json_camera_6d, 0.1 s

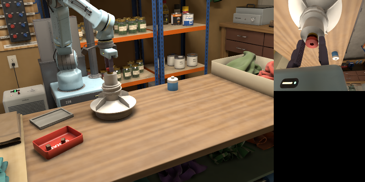R -126 -105 1136, 6 93 36, -45 -30 84, 35. Base. Camera 521, -6 -93 -37
{"arm": {"position": [-0.126, -0.105, 1.136], "rotation": [-0.892, 0.216, -0.396, -0.447, -0.299, 0.843], "gripper": 0.035}, "base": [0.000, 0.000, 0.000]}

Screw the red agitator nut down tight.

{"arm": {"position": [-0.130, -0.102, 1.132], "rotation": [-0.613, 0.325, -0.720, -0.787, -0.176, 0.591], "gripper": 0.035}, "base": [0.000, 0.000, 0.000]}
